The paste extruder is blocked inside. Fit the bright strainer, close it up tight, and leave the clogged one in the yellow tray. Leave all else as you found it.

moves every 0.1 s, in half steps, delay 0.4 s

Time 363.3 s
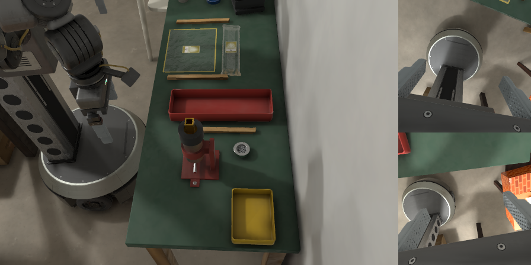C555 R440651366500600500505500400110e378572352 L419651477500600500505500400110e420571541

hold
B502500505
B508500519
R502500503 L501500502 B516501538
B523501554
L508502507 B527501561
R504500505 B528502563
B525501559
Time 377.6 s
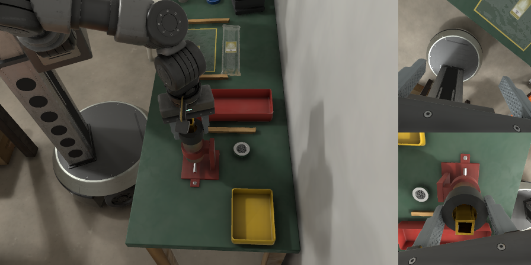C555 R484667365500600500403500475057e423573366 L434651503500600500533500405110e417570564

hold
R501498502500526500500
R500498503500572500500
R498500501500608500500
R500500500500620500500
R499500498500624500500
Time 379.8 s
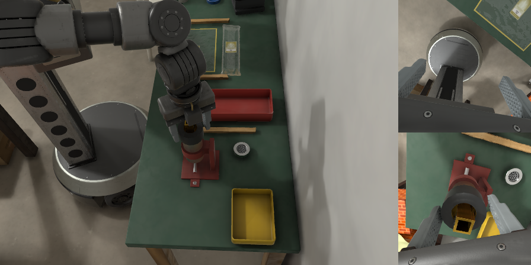C555 R484667366500600500598500521067e423583357 L434651503500600500533500405110e417570564

R498498501500622500500e502502499
R501500502500624500500e501498502
R500500500500624500500
R498500501500624500500e501498502
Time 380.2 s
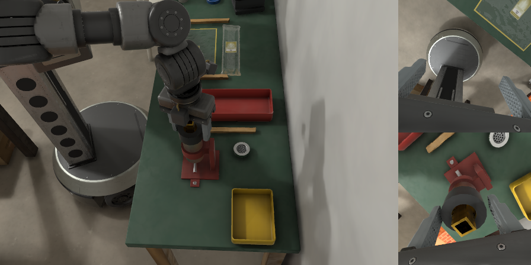C555 R484667365500600500581500441067e423582357 L434651503500600500533500405110e417571564

R500500500500624500500e500496503
R499498498500600500477
R500498500500556500500
R500498500500494500500
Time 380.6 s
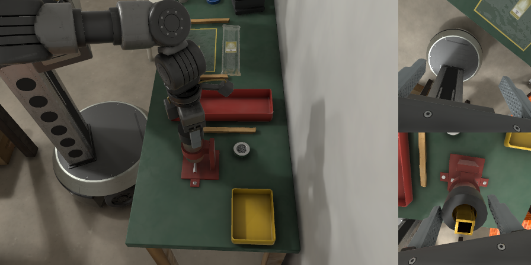C555 R484667365500600500521500402067e423583357 L434651503500600500533500405110e417571564

R500500500500432500500
R498500501500392500500
R498500501500378500500
R500500500501376502500e500478520
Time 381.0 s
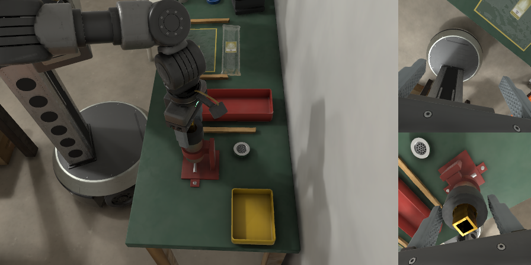C555 R484667365500600500457500410058e423582357 L434651503500600500533500405110e417571564

R500500500501376502500
R500500500500376500500
R500500500500376500500
R500500500500376500500e503476523
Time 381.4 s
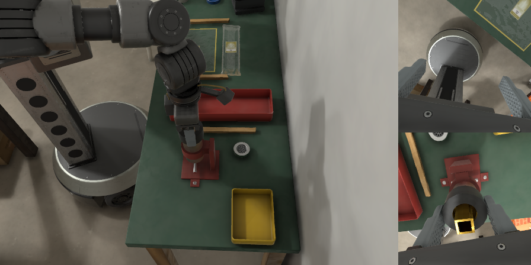C555 R484667365500600500515500401057e423580359 L434651503500600500533500405110e417571564

R500500500500376500500e501488512
R500500500500376500500
R500500500500376500500e500502500
R502500499500376500500e502504496
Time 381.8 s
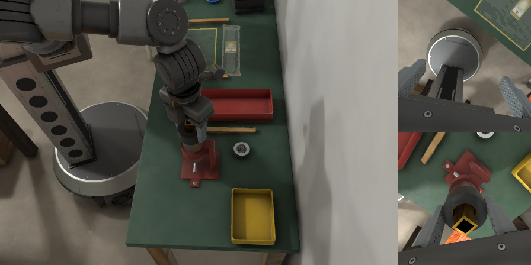C555 R484667365500600500589500454057e423575364 L434651503500600500533500405110e417571564

R502500499500376500500
R502500499500376500500e503504498
R502500499500376500500
R502500499500374500500e501500502
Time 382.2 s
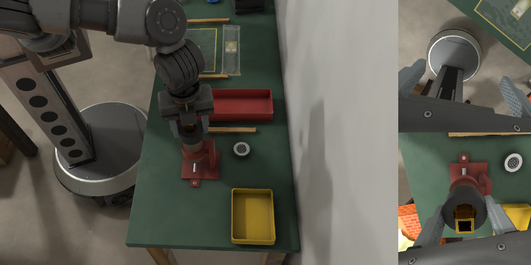C555 R484667366500600500594500535057e423575364 L434651503500600500533500405110e417571564

R503500500500374500500e503500500
R503500500500376500500
R503500500500378500500e500504497
R503500500500376500500
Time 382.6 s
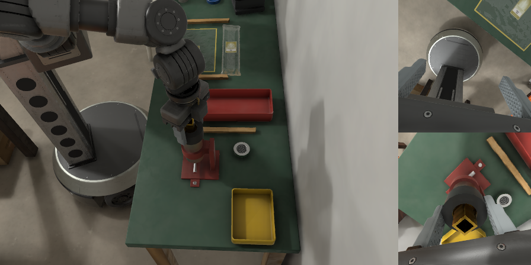C555 R483667365500600500537500593057e423574365 L434651503500600500533500405110e417571564

R503500500500376500500e501506494
R501500502500376500500
R501500502500374500500e500502497
R501500502502374499500e500502497
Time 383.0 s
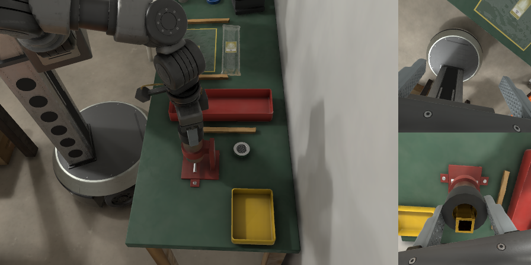C555 R483666365500600500466500594057e423574365 L434651503500600500533500405110e417571564

R501500502502376499500
R501500502502400499500
R501500502500446500500
R501500502500482500500
